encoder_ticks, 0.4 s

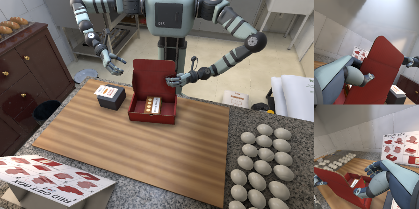R joints 98 85 71 126 19 -11 -28, 432 -173 1010, -10 86 -50, 99 9 -6, 53, tips 12 7 104, 18 73 105, 3 72 105, -10 71 102. L joints 77 48 36 118 -63 0 -51, 406 43 942, 1 -99 -14, -96 3 -28, 2, tips 14 -33 103, 17 -50 105, 2 -46 103, -10 -43 101. Torso joints 734. Base. Camera 1085 135 1514, -65 -15 -75, -19 98 -2
3166,3019,2858,3485,2261,1927,1729,53,12,7,104,18,73,105,3,72,105,-10,71,102,2929,2592,2453,3390,1337,2043,1464,2,14,-33,103,17,-50,105,2,-46,103,-10,-43,101,734,0,0,2048

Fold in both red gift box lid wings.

3334,2815,3004,3483,2702,1976,1865,50,12,8,105,18,71,105,4,70,105,-10,71,102,2956,2602,2447,3410,1375,2076,1519,1,15,-68,80,16,-26,93,4,-33,95,-10,-41,101,734,0,0,2048
